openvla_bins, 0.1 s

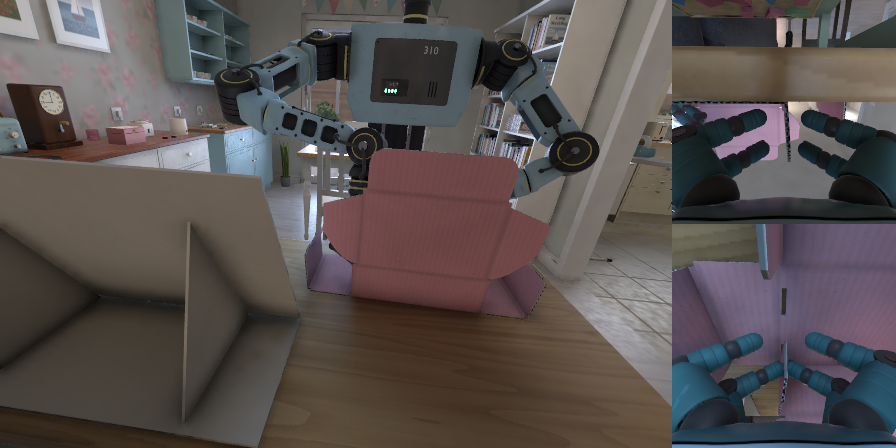R 42 78 587, -8 98 18, 99 9 -9, 36, tips 19 -26 110, 19 26 111, -19 7 116, -19 -6 115. L 271 56 651, -13 50 -86, 99 9 -9, 29, tips 19 22 109, 19 -23 109, -19 -22 109, -19 22 109. Base. Camera 323, 5 -92 -38

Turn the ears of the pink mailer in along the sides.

127 128 129 128 128 128 83 128 128 128 128 128 128 128 128 128 128 128 128 128 128 128 128 130 129 45 128 127 128 128 128 128 128 128 128 128 127 128 128 128 128
